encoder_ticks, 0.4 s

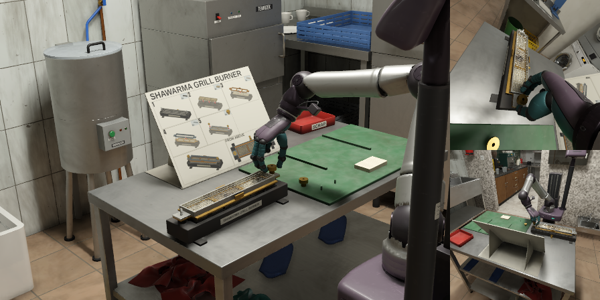R joints 56 41 69 84 -3 66 -72, 538 3 93, -1 0 -100, 24 97 0, 32, tips 15 23 124, 24 70 125, 7 70 126, -10 41 66, -22 39 59. Torso joints 479. Base. Camera -659 1035 751, 75 -55 -36, -60 -80 -5
2685,2519,2830,3002,2011,2804,1224,32,15,23,124,24,70,125,7,70,126,-10,41,66,-22,39,59,479,0,0,2048

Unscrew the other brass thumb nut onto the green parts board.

2666,2216,2668,3232,2083,2420,1762,32,15,23,124,24,70,125,7,70,126,-10,41,66,-21,39,60,479,0,0,2048
